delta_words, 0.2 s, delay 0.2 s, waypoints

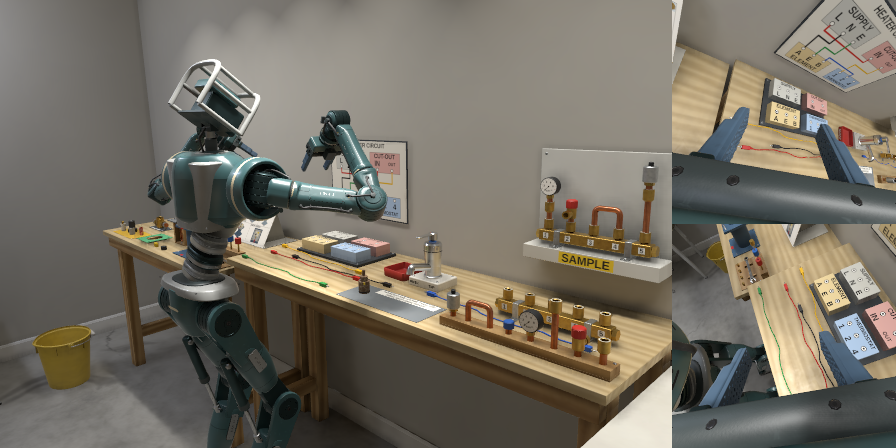R -77 214 1848, -39 73 56, 85 4 53, 74. L -352 216 2220, 77 61 18, 52 -44 -73, 73. Base. Camera 594, -1 22 98, 100 4 0

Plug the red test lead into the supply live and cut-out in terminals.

R right 29 down 39 near 14 tipnear 14 ccw 1 tipright 11 close 48 L right 27 down 65 near 18 tipaway 4 cw 12 tipleft 6 close 48 B500500500
